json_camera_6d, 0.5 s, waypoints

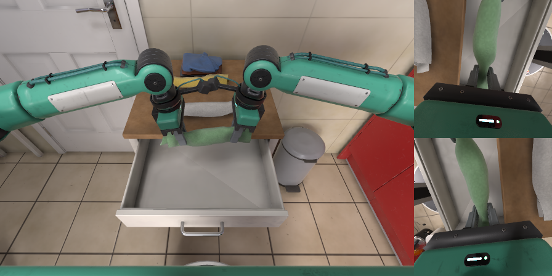R 76 -10 571, -17 64 75, 1 -76 65, 21. L -68 -2 566, 18 63 75, 0 77 -64, 21. Base. Head 0 50. Camera 1307, 0 -64 -77
{"right": {"position": [0.076, -0.010, 0.571], "rotation": [-0.985, -0.118, -0.123, 0.010, -0.759, 0.651], "gripper": 0.021}, "left": {"position": [-0.068, -0.002, 0.566], "rotation": [0.984, -0.118, -0.135, 0.003, 0.765, -0.644], "gripper": 0.021}, "base": [0.000, 0.000, 0.000], "head": [0.000, 0.873]}

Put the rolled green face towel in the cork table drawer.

{"right": {"position": [0.065, 0.134, 0.582], "rotation": [-0.985, -0.123, -0.122, 0.005, -0.724, 0.690], "gripper": 0.020}, "left": {"position": [-0.077, 0.140, 0.578], "rotation": [0.984, -0.118, -0.130, -0.004, 0.726, -0.688], "gripper": 0.020}, "base": [0.000, 0.000, 0.000], "head": [0.000, 0.873]}
